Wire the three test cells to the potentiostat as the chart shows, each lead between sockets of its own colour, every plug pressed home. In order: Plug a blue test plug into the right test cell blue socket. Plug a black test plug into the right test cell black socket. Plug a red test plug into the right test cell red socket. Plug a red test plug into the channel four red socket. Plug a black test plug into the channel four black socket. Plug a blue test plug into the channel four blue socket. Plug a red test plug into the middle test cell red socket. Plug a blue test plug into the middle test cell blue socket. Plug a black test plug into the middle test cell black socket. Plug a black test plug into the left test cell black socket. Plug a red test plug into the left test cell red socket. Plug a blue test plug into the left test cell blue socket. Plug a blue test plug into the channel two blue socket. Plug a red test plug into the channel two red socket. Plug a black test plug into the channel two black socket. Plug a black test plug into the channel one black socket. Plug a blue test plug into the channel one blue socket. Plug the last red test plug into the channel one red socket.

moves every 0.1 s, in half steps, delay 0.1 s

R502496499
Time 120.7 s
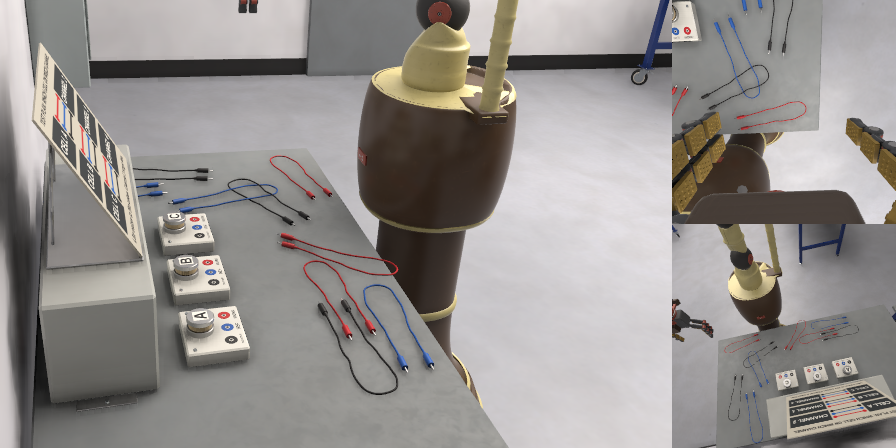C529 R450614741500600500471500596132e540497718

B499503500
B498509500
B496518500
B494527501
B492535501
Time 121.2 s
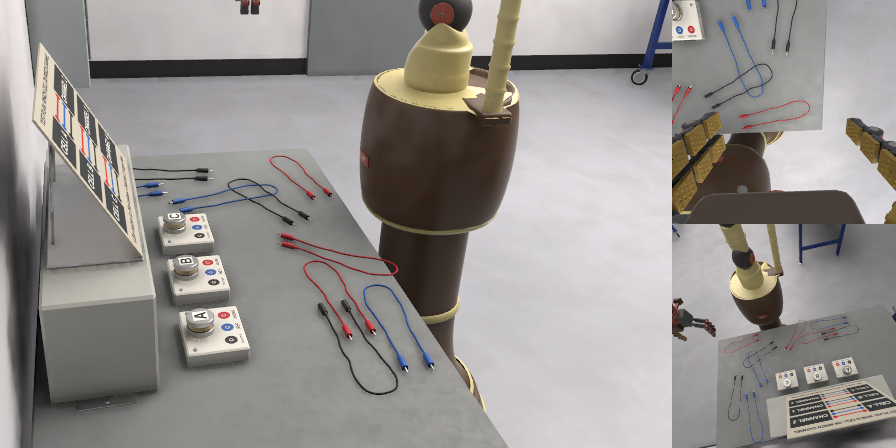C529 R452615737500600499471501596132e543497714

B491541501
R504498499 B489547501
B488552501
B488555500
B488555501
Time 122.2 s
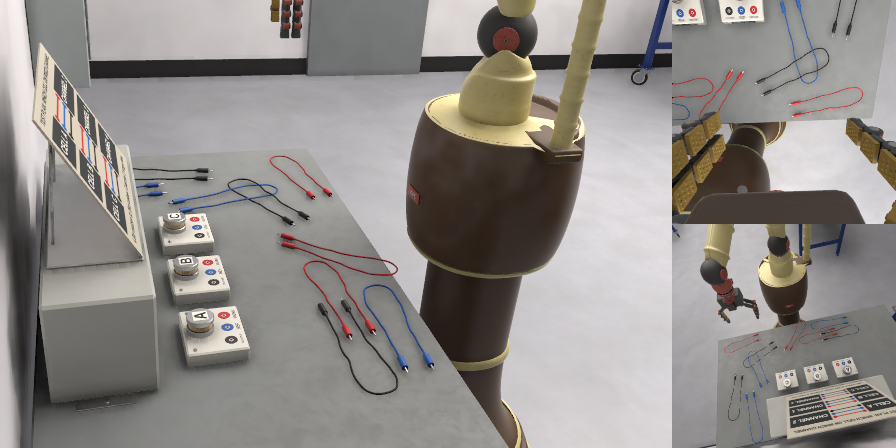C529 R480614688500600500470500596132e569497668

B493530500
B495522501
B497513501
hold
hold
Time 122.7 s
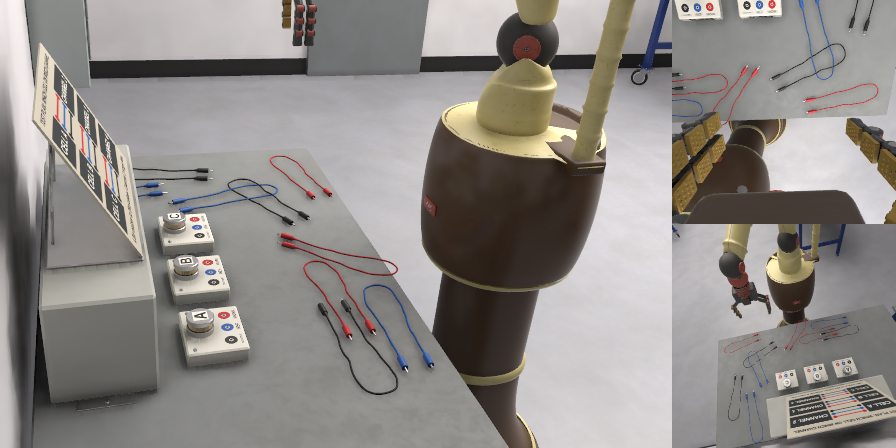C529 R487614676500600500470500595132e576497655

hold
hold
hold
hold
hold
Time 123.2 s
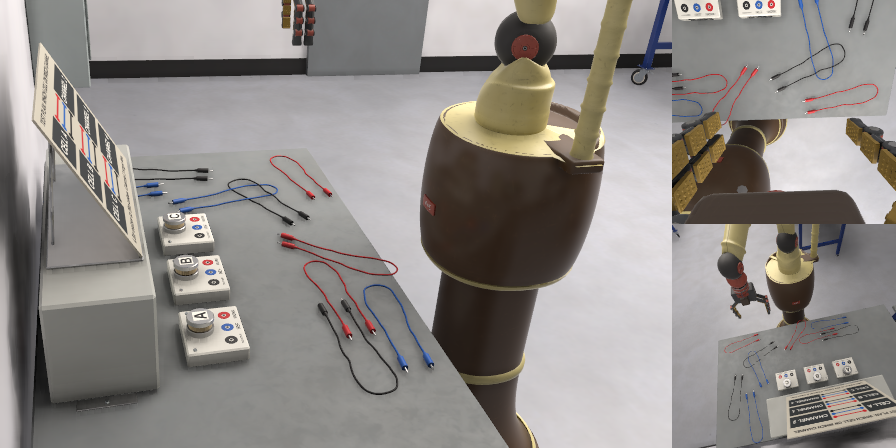C529 R486614677500600499470501595132e577497655

hold
hold
R502498501
R504508499e494512500
R504522499e496528501
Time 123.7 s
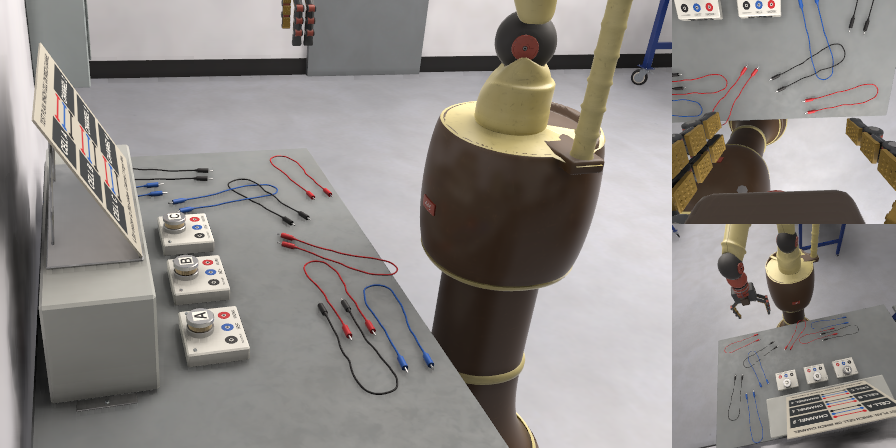C529 R486615677500600500470501595132e577497655

R504536499e494542500
R502544499e492546500
R502550499e489546501
R502544499e492544500
R502538499e496542501
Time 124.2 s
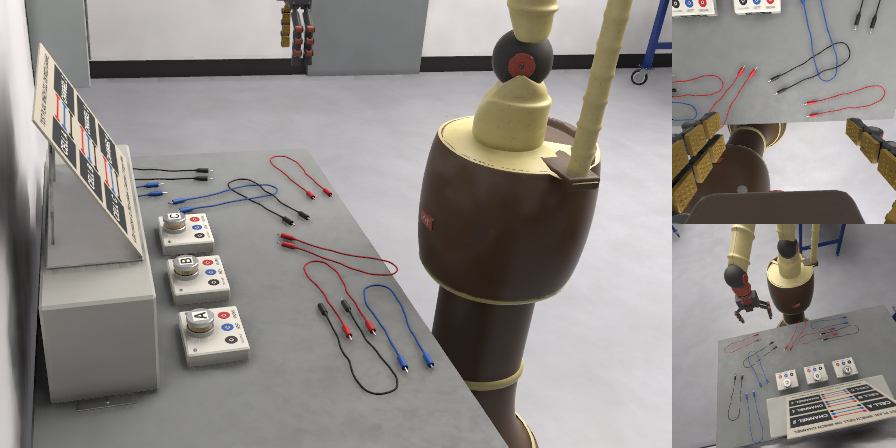C529 R486627677500600499470501595132e576506655

R504534499e496542499
R504536499e496542501
R502538499e494542500
R502536499e494542500
R502536499e496542501
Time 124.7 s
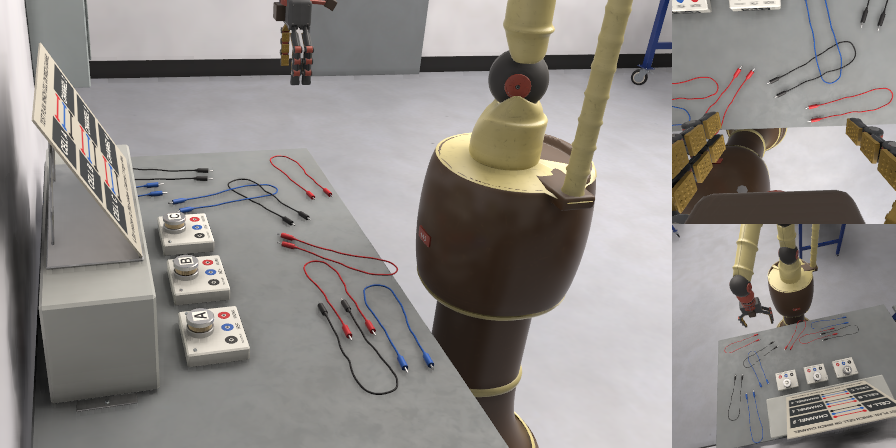C529 R486638677500600500470501595132e576517655

R502536499e496542501
R502532499e496542501
R502522499e500538500
hold
hold
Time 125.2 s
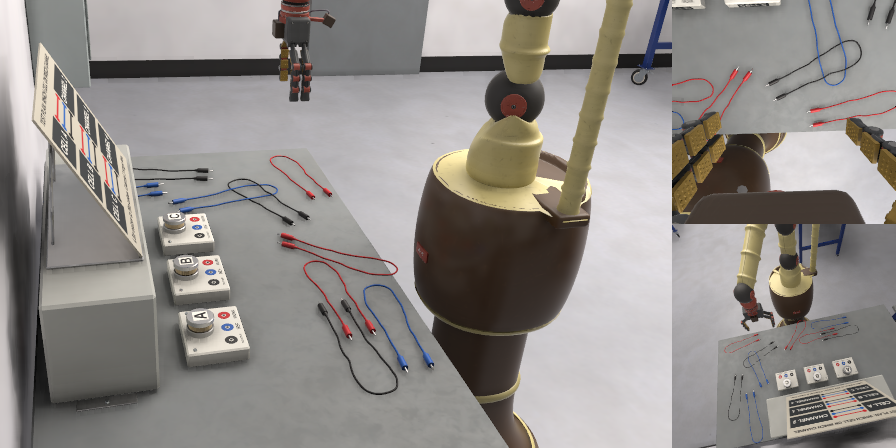C529 R486646677500600499470501595132e576528655

hold
hold
hold
R484514500500500500460
R459530497500498500460
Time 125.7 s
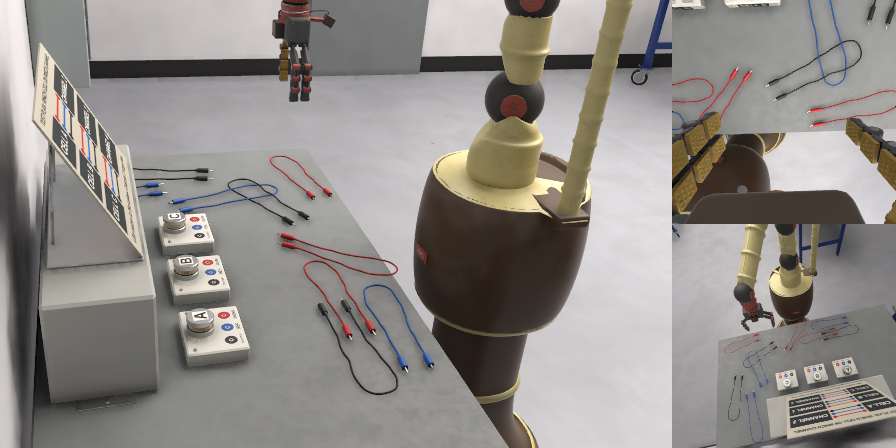C529 R486646677500600500470500595132e577529655

R437546497500494500460
R420556497499492502500
R412564497498492506500
R410568496498490506460
R408568496498488506460
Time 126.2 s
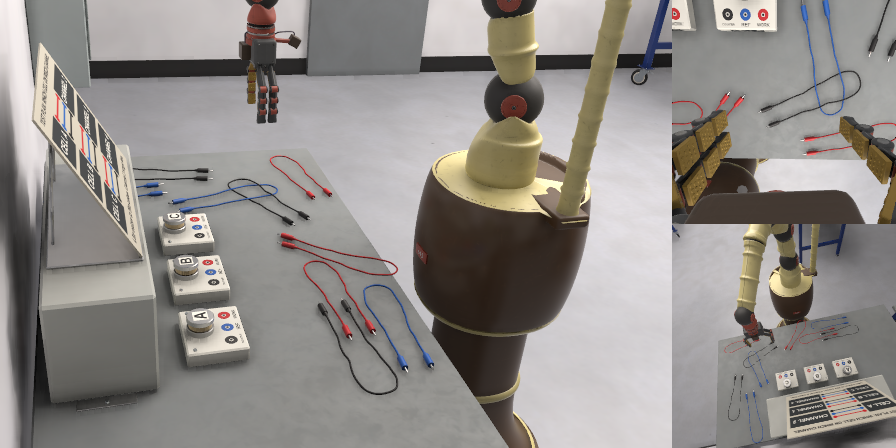C529 R465662677500600499465501594117e557538658

R406568495498488508460
R406572495500488508460
R412578497500490508460
R420586497498490508460
R428592497498490508460
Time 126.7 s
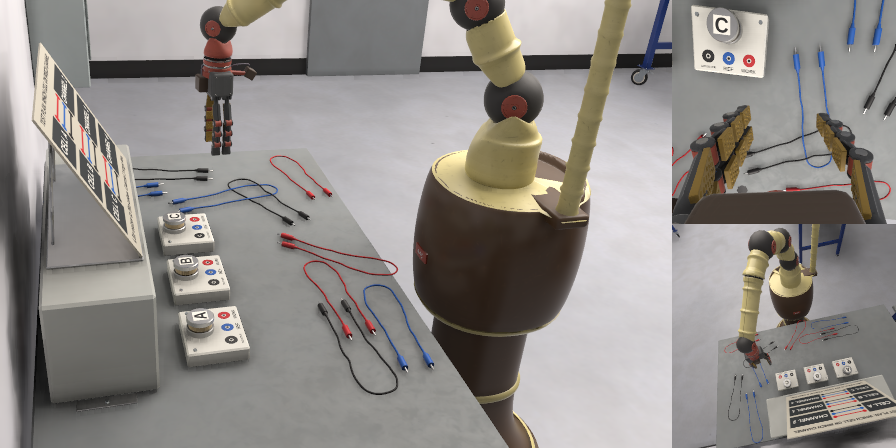C529 R440683676497600497455501589072e533557661

R441600496500490508463
R453604498500492508500
R468596497500494506500
R478580498500494506500
R490560499
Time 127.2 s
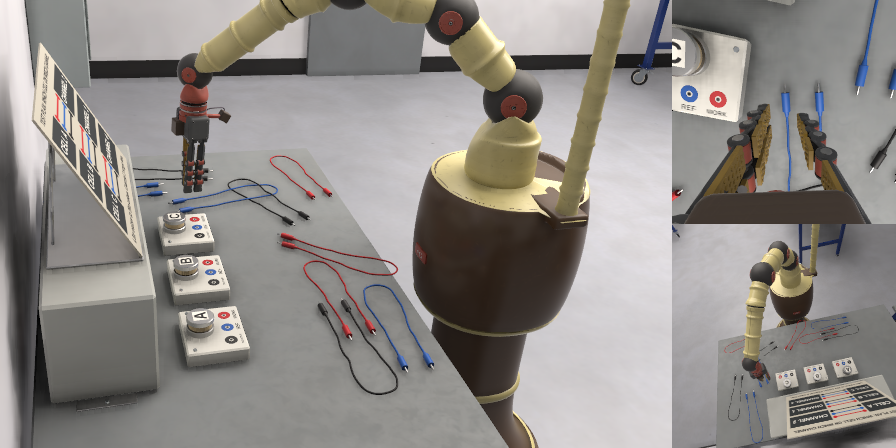C529 R426710676494600496449501586030e516579663

R498542499
R502518499499500502500
hold
hold
R502496501
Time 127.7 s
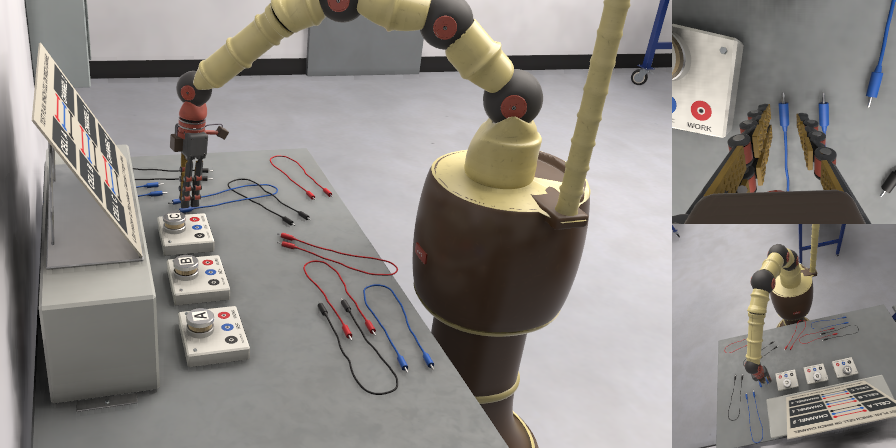C529 R425718676493600495448500585030e513586663

hold
R504496499
R504492499
hold
hold
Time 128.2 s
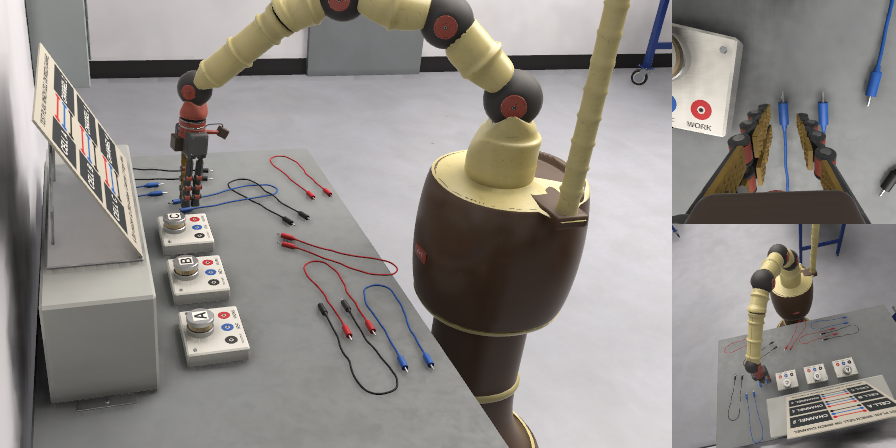C529 R425718676493600495448500585030e513585663

hold
hold
R504498499
R510498501
R514500504500498500500
R513500506
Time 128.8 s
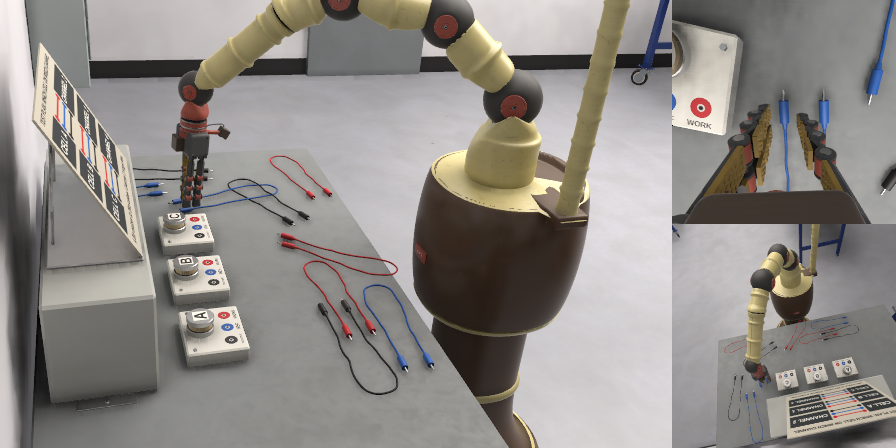C529 R426718676493600495448500585030e514585664

R510502503
R506504502
R502506499
R502506499
R502506499
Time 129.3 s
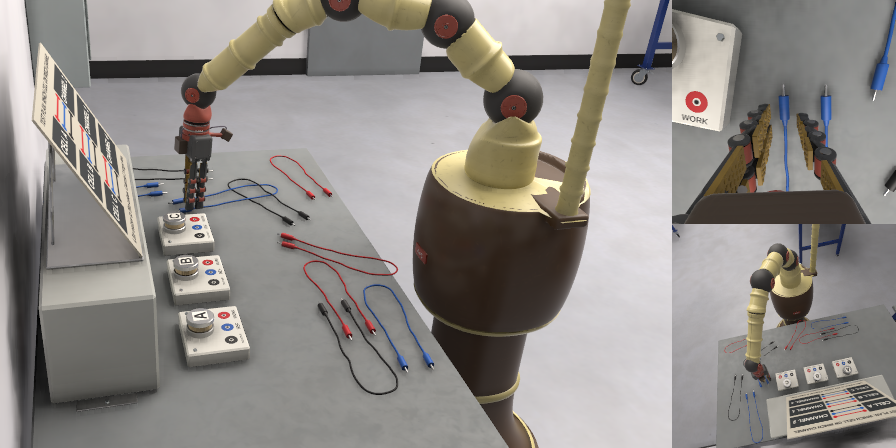C529 R427721677493600495447500585030e514586664

R502508499
R502508499
R502508499
R502506499
R502506499
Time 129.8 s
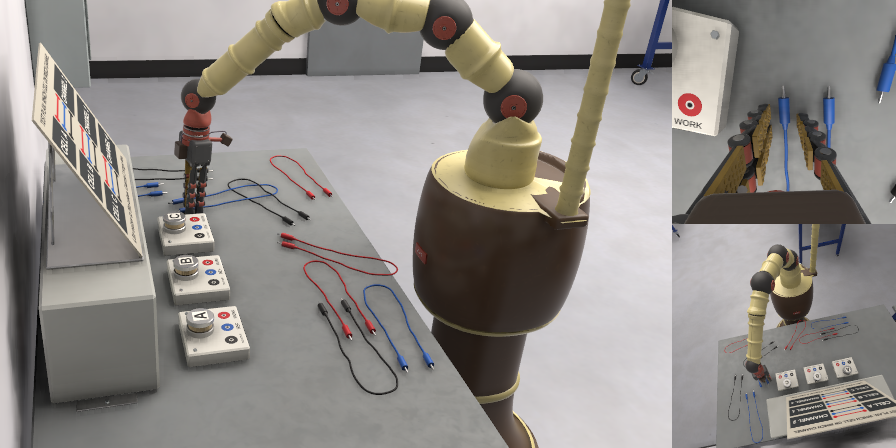C529 R427724677493600495447500585030e513588664

R502504499
R502496499
hold
hold
hold
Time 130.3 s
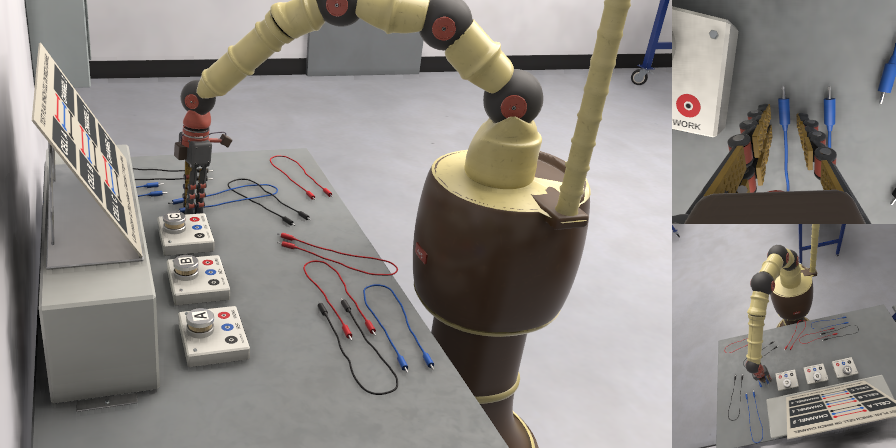C529 R427724677493600495447500585030e513588664

hold
hold
R504496499500500500470
hold
hold
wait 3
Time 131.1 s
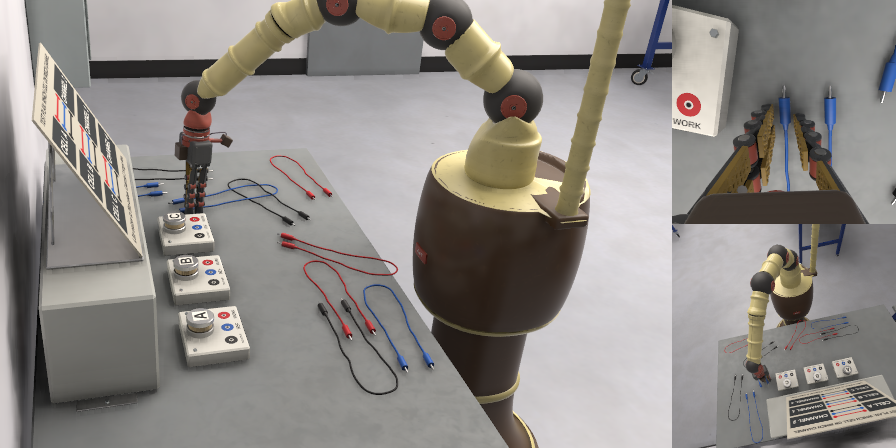C529 R427724677493600495447500585019e513588664

hold
hold
hold
hold
hold
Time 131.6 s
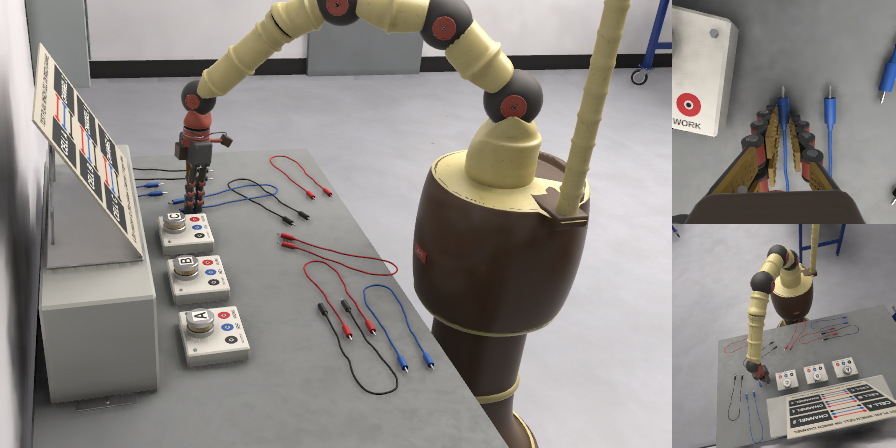C529 R427724677493600495447500585012e513588664

hold
hold
hold
R502494499
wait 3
R505476497492516500500
R506454493482536499500
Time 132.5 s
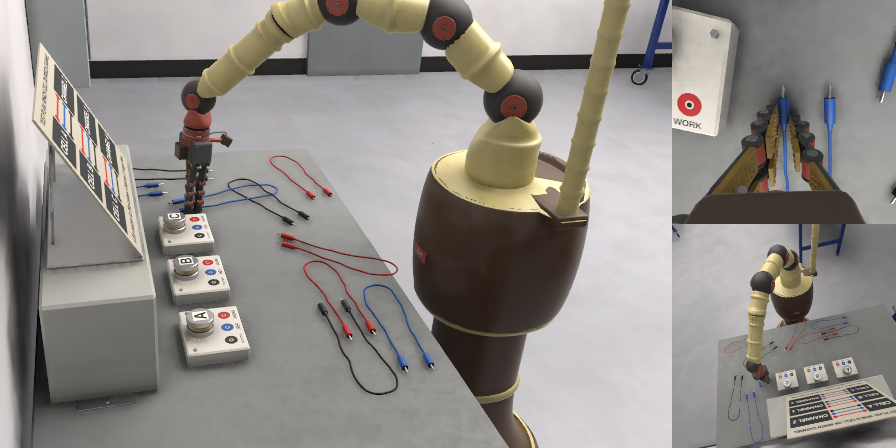C529 R428724677493600495448501585011e513588664

R508430494471552498500
R510420492466562497500
R510408492460568493500
R511402491457570492500
R509400490455572492500
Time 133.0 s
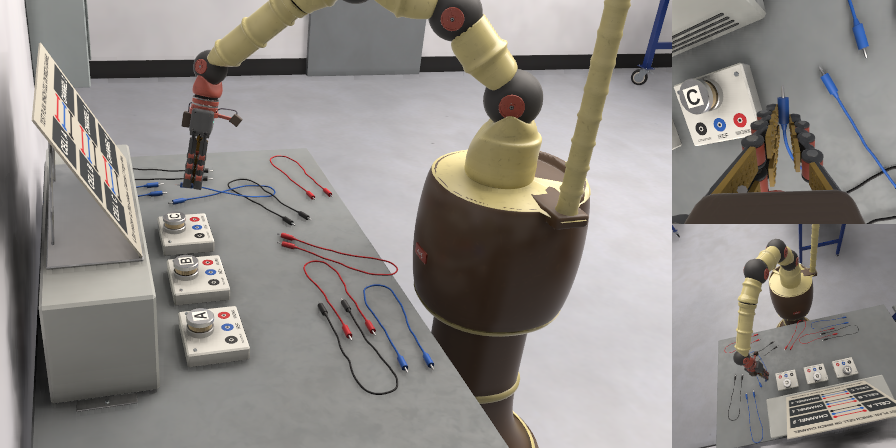C529 R429704675487595472499528596011e519577670

R511400489453570489500
R517402484451568489500
R527406478449566488500
R544422467448562486500
R560440456446558485500
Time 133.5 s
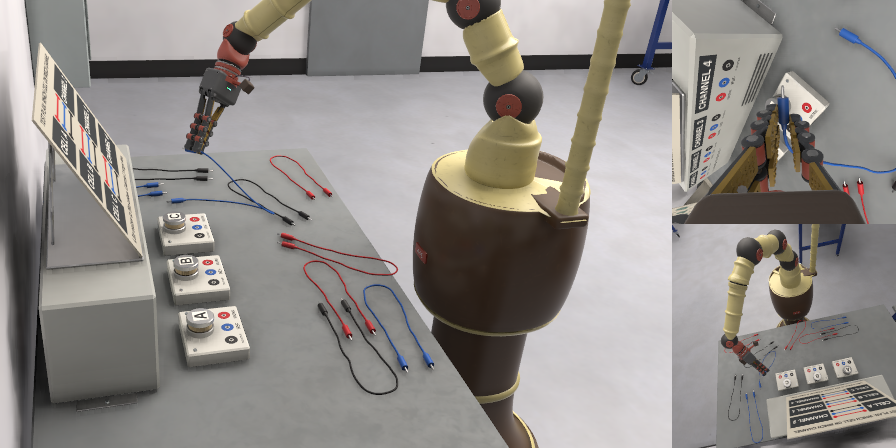C529 R434679671468579448556560557011e533562676

R570472449444556487500
R575496444444554487500
R578514443442550484500
R577520444440546484500
R575524446440544486500
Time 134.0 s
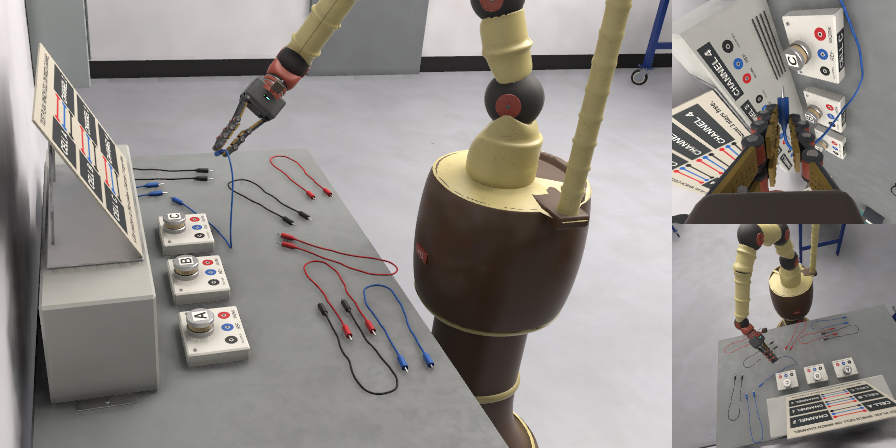C529 R452676657446553435577563489011e546554676

R569528444440542486500
R548538445437540487500
R518550449435540488500
R471552469439538489500
R434546490442538490500
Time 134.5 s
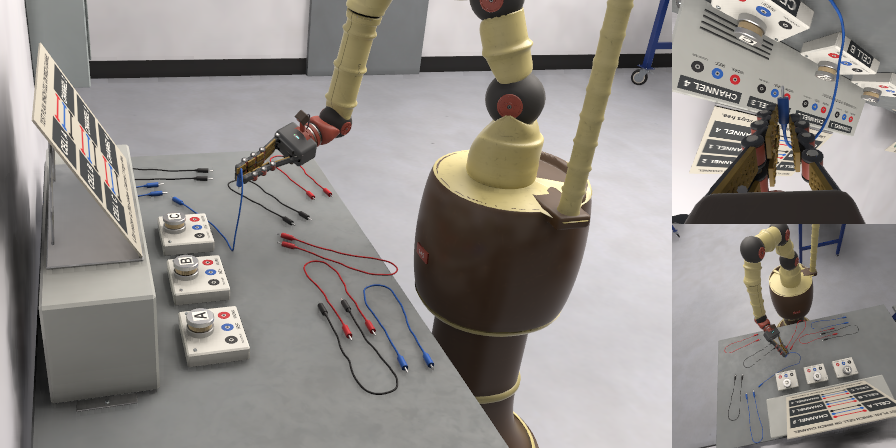C529 R463687643425524438567530432011e541567676

R421546499452532493500
R429550501464526496500
R446552502480516499500
R463550500
R478542498
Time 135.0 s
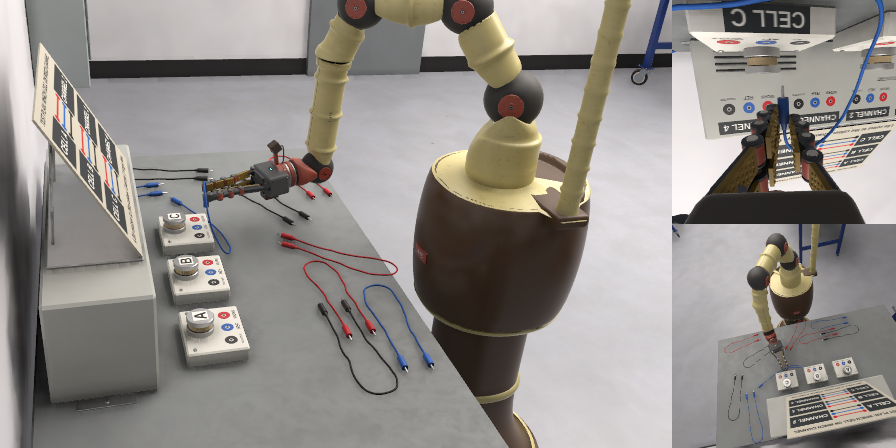C529 R444701644414508450550501413011e524591672

R488530499
R494514498
hold
hold
hold
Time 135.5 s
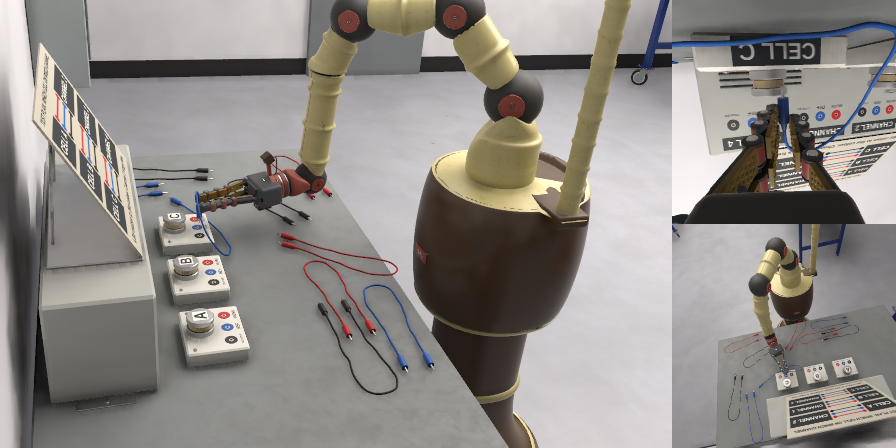C529 R441707644413508451550501413011e521599672

R492514498496500505500
R482528497491500510500
R486522498492500508500
hold
hold
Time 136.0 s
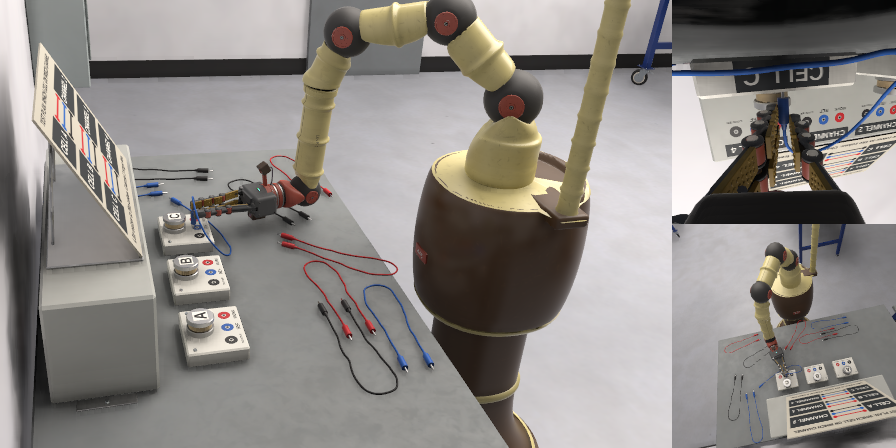C529 R438711644413502450550500413011e518607672

hold
hold
hold
R501500498
hold
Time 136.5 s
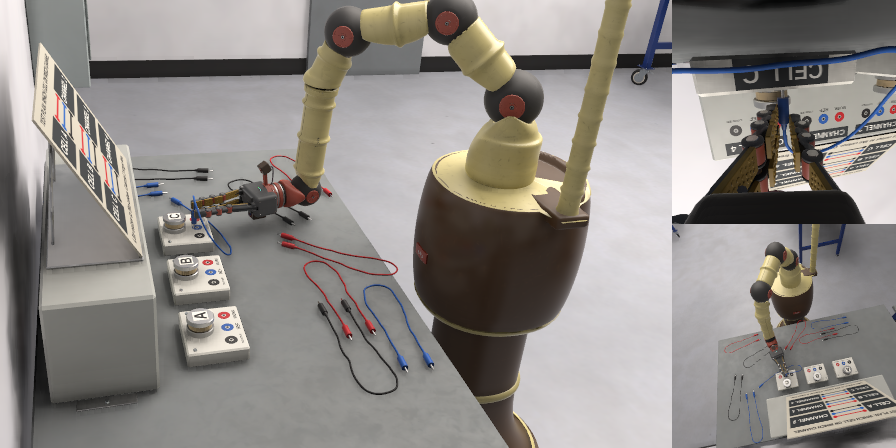C529 R438711644413502450550500413011e518607672

hold
R502496499
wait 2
R504490501502500499500
R505484504503500497500
R506482508506500493500
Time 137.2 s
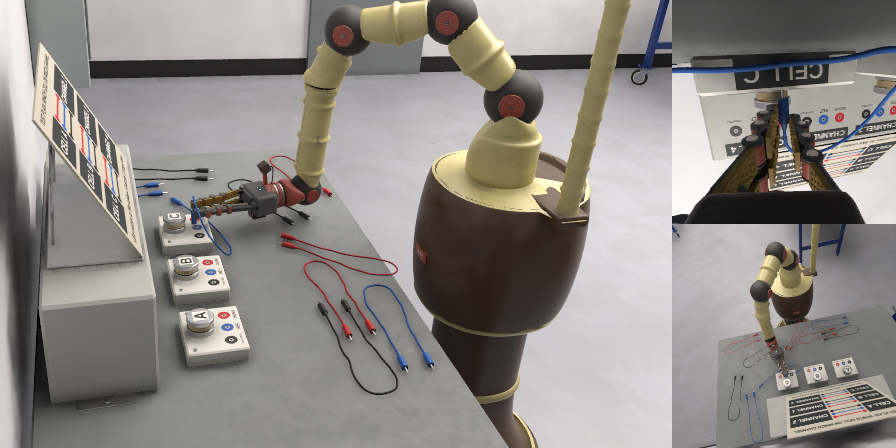C529 R438711644413503451549500413011e518607672

R509488511506500493500
R506492508505500495500
R504496501
hold
hold
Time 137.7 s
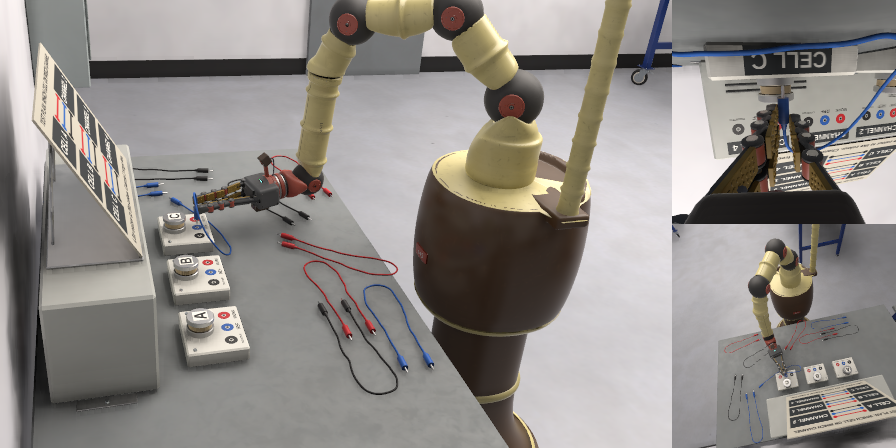C529 R439709646413509451550501413011e520601673

hold
hold
hold
R504494499
hold
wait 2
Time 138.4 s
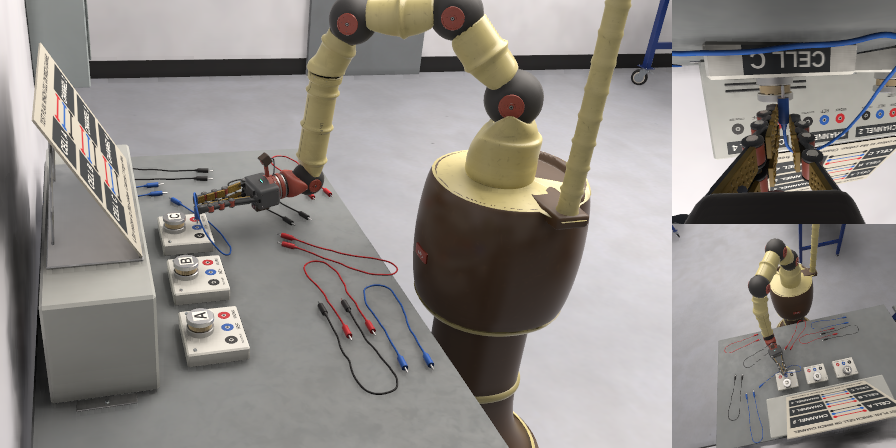C529 R440709646413509451550501413011e520600673

R502500501
R502504501498500501500
R502506499
R502506499
R502506499
R504506499
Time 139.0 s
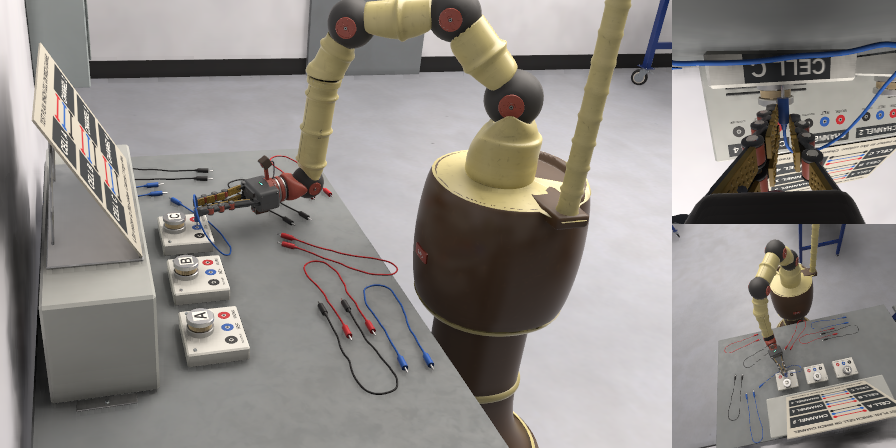C529 R439711646413508451550501413011e519603674

R504506499
R502508499
R504510499
R504510499
R504510499
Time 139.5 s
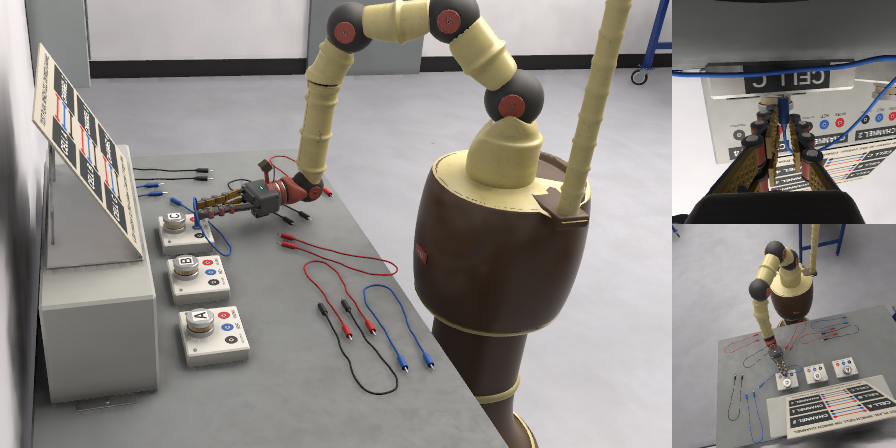C529 R439713646413507451550501413011e519606674

R504512499
R504516499
R504518499
R504522499
R504520499
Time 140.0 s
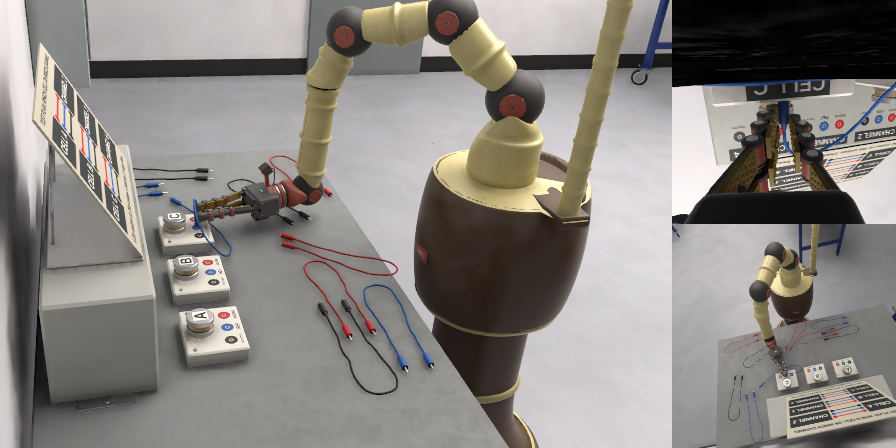C529 R439715646413506450550501413012e518608674

R506522500
R502496499501500498500
R504494499501500496500
hold
hold
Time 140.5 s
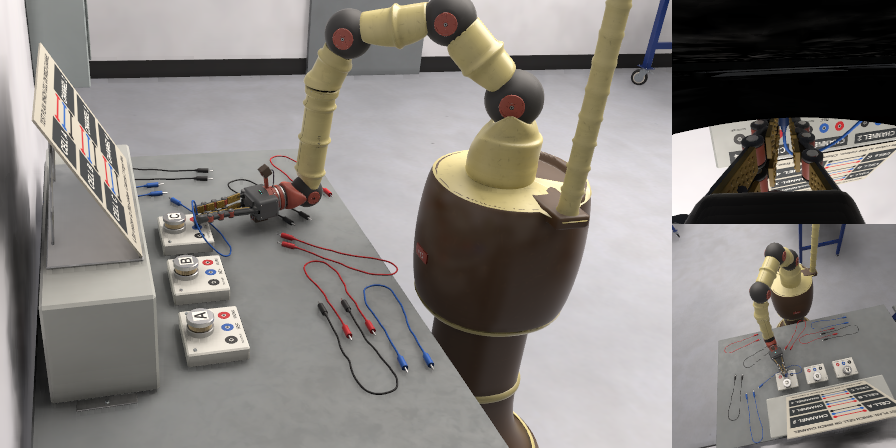C529 R439715646414506450550501413011e518608674

hold
hold
R506494500501500496500
hold
R506494500
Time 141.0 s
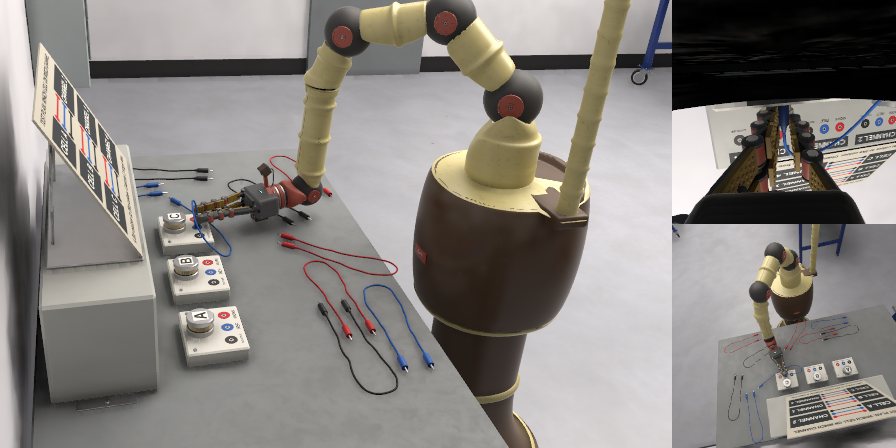C529 R439715646414508450550500413011e518607674

hold
R506494500500500500500
hold
hold
R502496499
hold
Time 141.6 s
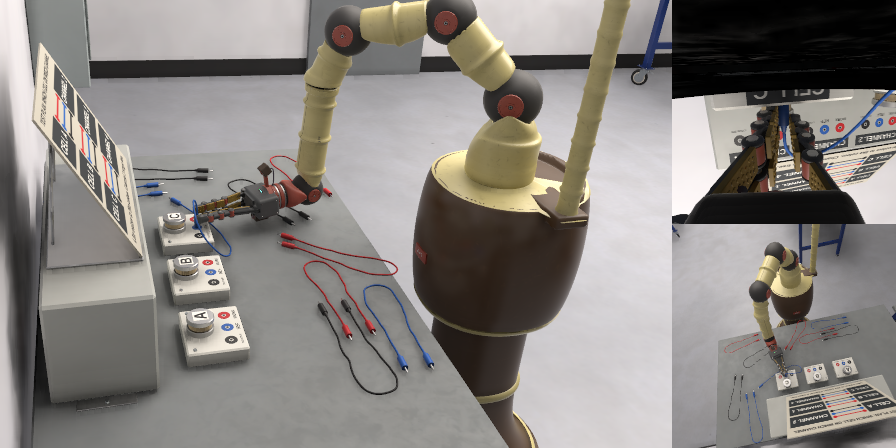C529 R439715646413508451550501413011e518607674

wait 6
R502496499500500500511
hold
hold
hold
hold
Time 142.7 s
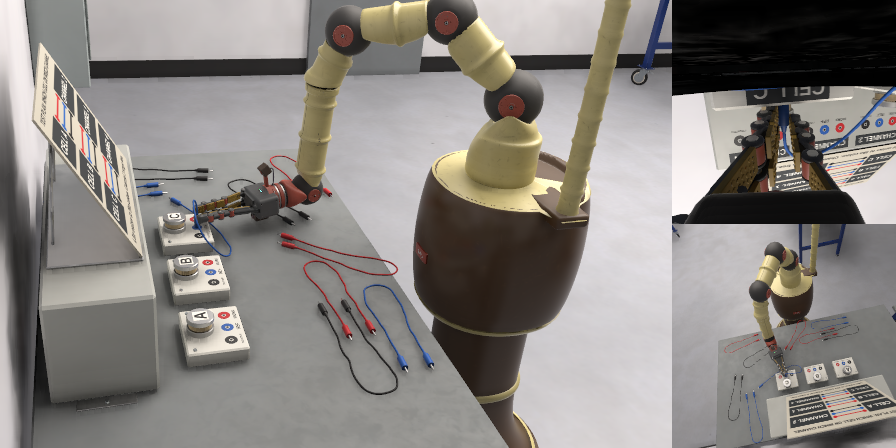C529 R439715646413508451550501413012e518607674

hold
hold
hold
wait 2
R513490506500502500507
R525482513504500501500
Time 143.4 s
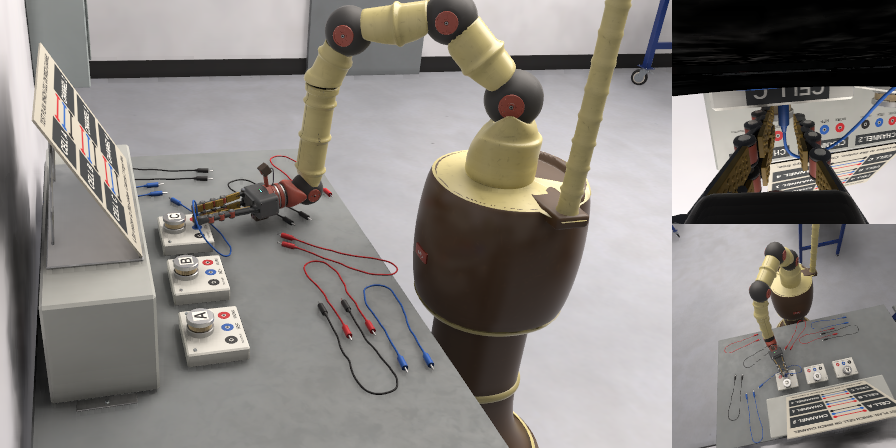C529 R439715646413508451550500413023e518607674

R536476518521492508500
R540472519540484513500
R540464519557474520500
R538456519570466525500
R533448515577458529500
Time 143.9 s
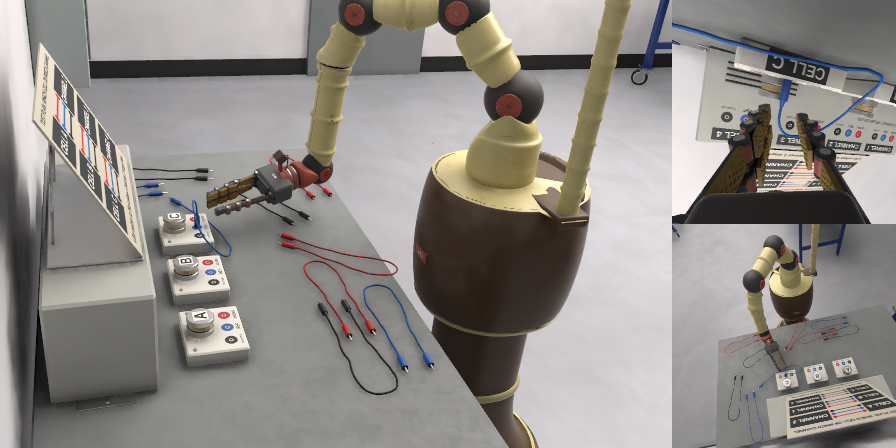C529 R449708651419516443559534426030e525597680

R528444512580452532500
R523442508578448534500
R521440508575444535500
R520440510572440538500
R522440510570438540500
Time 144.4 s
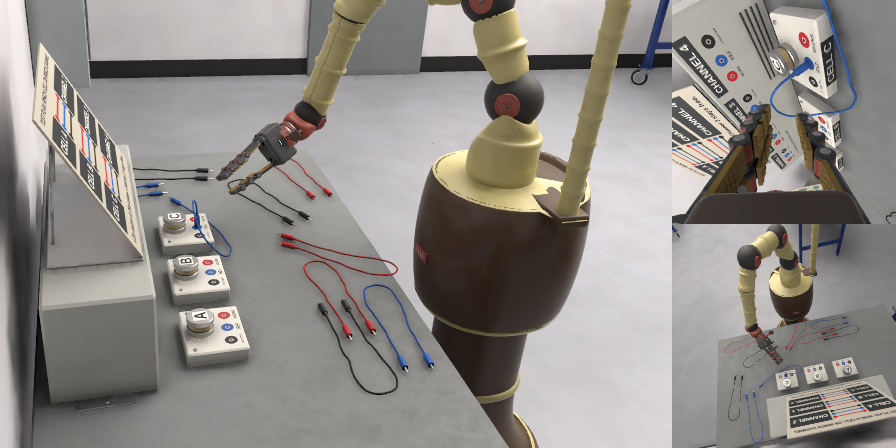C529 R456694654440540431557582499030e538574681

R527446514568434539500
R536452518564432538500
R546464523560430539500
R551476524558428539500
R555492527554426538500
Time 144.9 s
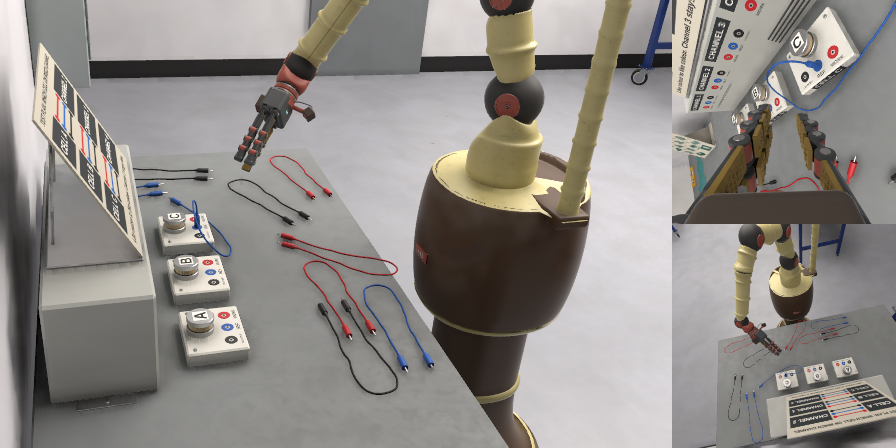C529 R465682659463564433503573568030e549558676

R555506527552424537500
R553522525549420534500
R548532523547418532500
R540542519544414529500
R535548516543412526500
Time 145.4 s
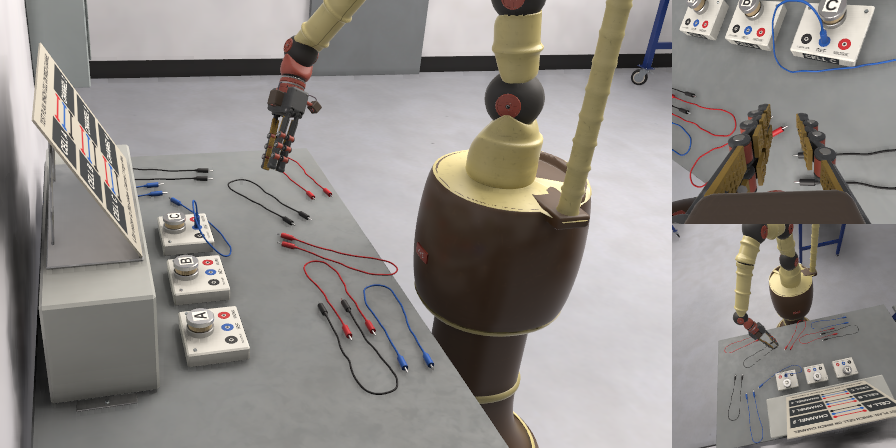C529 R478688666483584448432528568030e555553672

R529552514541410526500
R525554513537406523500
R524556511535404518500
R522556510533406515500
R518556509530410512500
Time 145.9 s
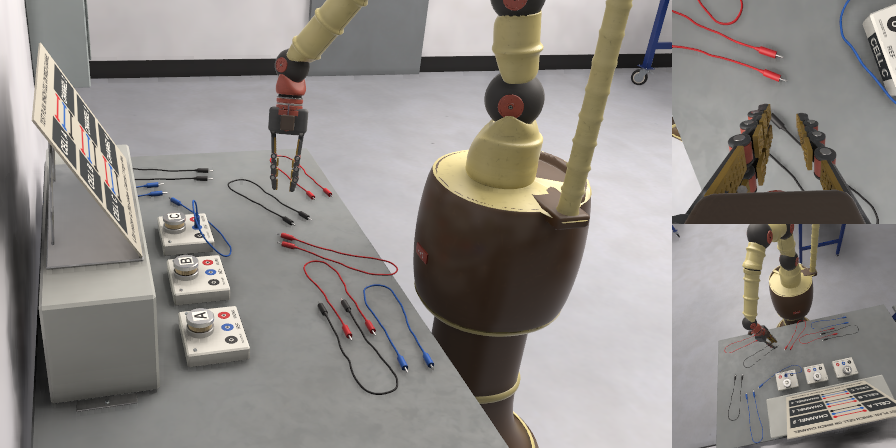C529 R486703670500596472400498494030e551557667

R514556508526416509500
R509552505521428506500
R504542501515444504500
R504532499510470503500
R502520499504490501500
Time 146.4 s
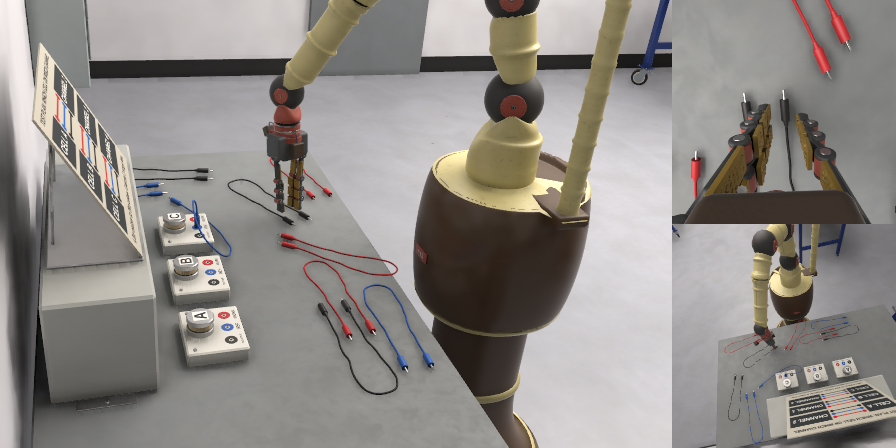C529 R488717671506600492424499435030e545563662

R502510499
hold
hold
hold
R500496500
R495500503
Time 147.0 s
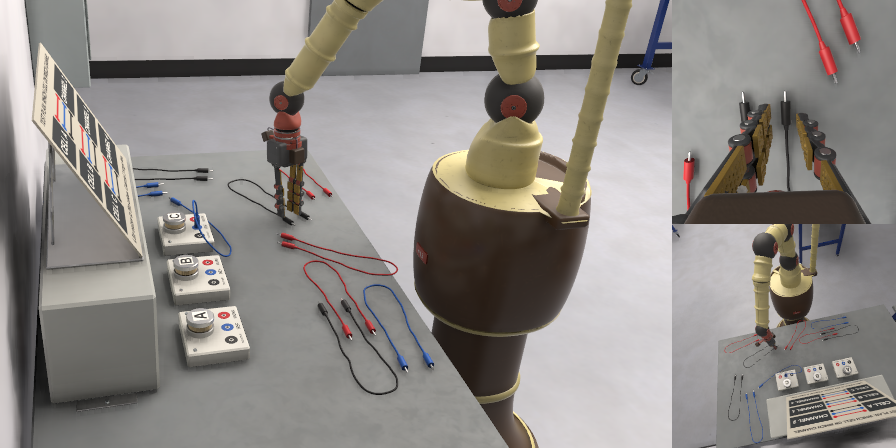C529 R488719671506600493426500433030e544565662

R493502504502502501500
R495502505
R499504502500502500500
R502506499
R502508499
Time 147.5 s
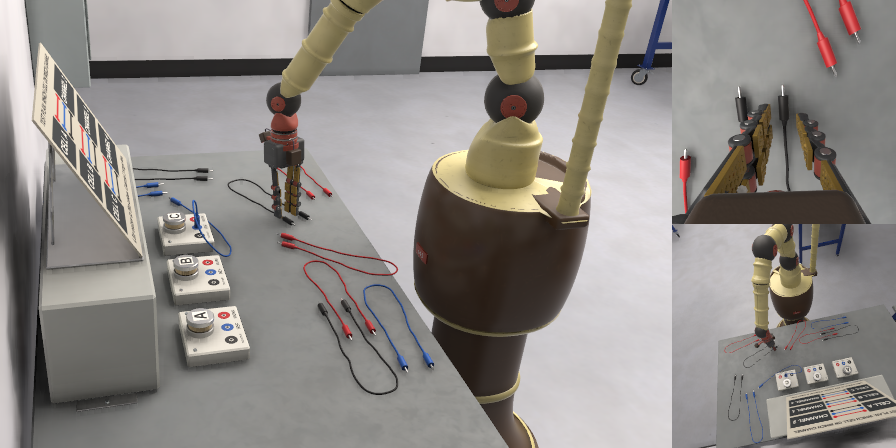C529 R486721672506600494425500434030e542566662

R502508499
R502508499
R501508498
R502508499
R502506499
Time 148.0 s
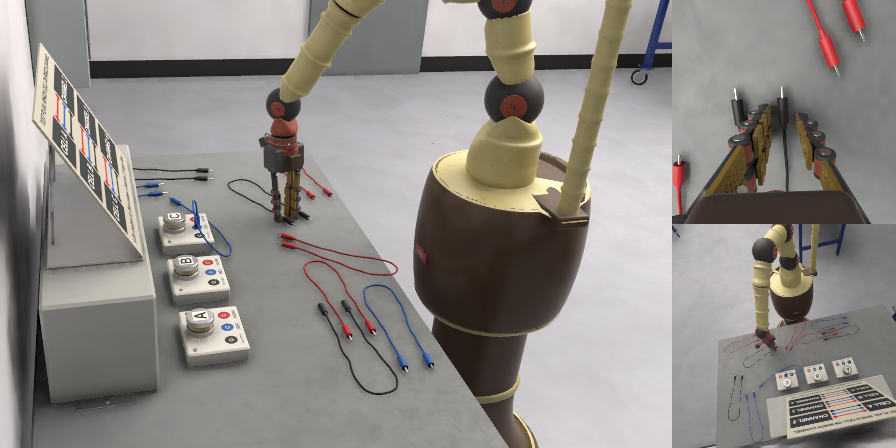C529 R486724672506600494425500434030e541568663

R502496499
hold
hold
hold
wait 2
R502496501500500500470
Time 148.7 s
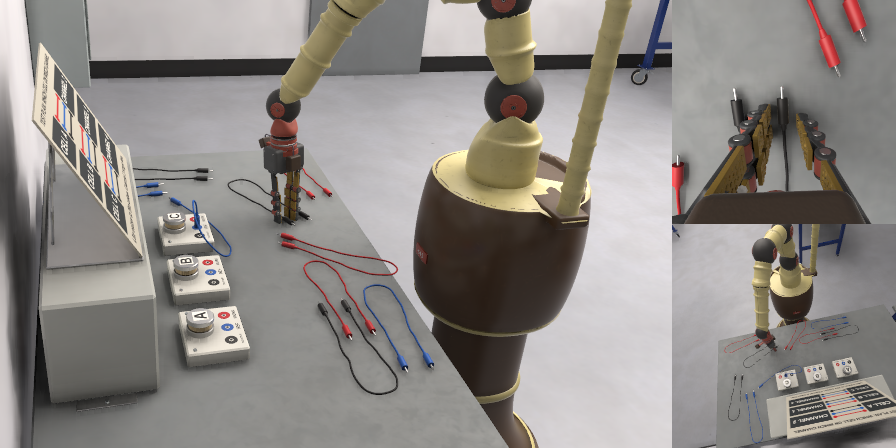C529 R486724672506600494425500434030e540569663

hold
hold
hold
hold
hold
hold
